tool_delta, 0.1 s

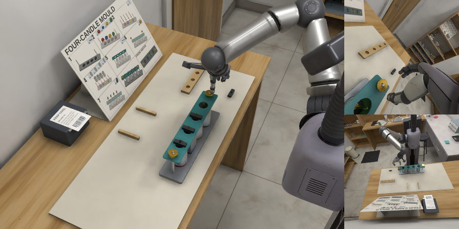R 149 907 1008, -1 100 -1, 46 1 89, 53, tips 13 7 104, 20 72 105, 5 72 105, -9 34 56. Base. Camera 1063, 0 72 69, 100 0 0

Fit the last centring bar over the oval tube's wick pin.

R492566536499500501501t500500500i500500500m500500500r500500500 B500500500
